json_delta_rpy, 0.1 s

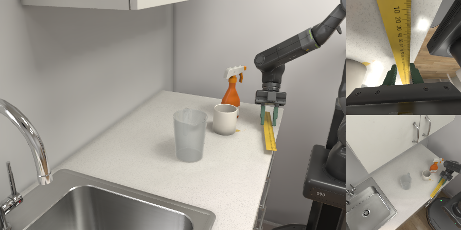R 73 -301 39, 51 14 -85, -28 96 -1, 33. Camera 1187 -130 558, -80 -43 -42, -47 88 0

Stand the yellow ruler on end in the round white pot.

{"arm": {"position": {"x": 3.5, "y": -2.6, "z": 10.0}, "rotation": {"roll": -2.1, "pitch": 2.9, "yaw": 1.3}, "grip": 0.00}}
